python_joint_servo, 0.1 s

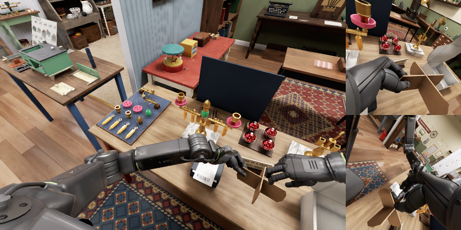R joints 39 75 -43 125 112 -64 -57, 371 -202 262, 5 13 -99, -5 99 12, 33, tips 13 16 104, 20 62 105, 5 62 105, -9 33 56, -18 33 50. L joints 37 19 -64 100 -129 45 -106, 424 -140 164, -39 -77 -51, -92 28 29, 0, tips 13 -31 104, 20 -41 105, 5 -42 105, -9 -36 47, -18 -35 43. Torso joints 794. Base. Head 18 46. Camera 130 23 689, 66 22 -72, 31 -95 0
right.servo_j([0.672, 1.302, -0.750, 2.173, 1.947, -1.115, -0.987])
right.gripper.move(0.033)
right.move_thumb(0.013, 0.016, 0.104)
right.move_index(0.020, 0.062, 0.105)
right.move_middle(0.005, 0.062, 0.105)
right.move_ring(-0.009, 0.033, 0.056)
right.move_little(-0.018, 0.033, 0.050)
left.servo_j([0.647, 0.332, -1.120, 1.746, -2.256, 0.785, -1.857])
left.gripper.move(0.000)
left.move_thumb(0.013, -0.031, 0.104)
left.move_index(0.020, -0.041, 0.105)
left.move_middle(0.005, -0.042, 0.105)
left.move_ring(-0.009, -0.036, 0.047)
left.move_little(-0.018, -0.035, 0.043)
torso.move(0.794)
base.move(0.000, 0.000, 0.000)
head.move(0.314, 0.802)

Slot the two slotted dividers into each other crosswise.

right.servo_j([0.595, 1.414, -0.709, 2.209, 2.067, -1.077, -1.295])
right.move_index(0.020, 0.063, 0.105)
right.move_ring(-0.009, 0.033, 0.055)
left.servo_j([0.687, 0.336, -1.158, 1.720, -2.156, 0.716, -2.028])
left.move_thumb(0.014, -0.046, 0.098)
left.move_index(0.018, -0.033, 0.102)
left.move_middle(0.005, -0.035, 0.101)
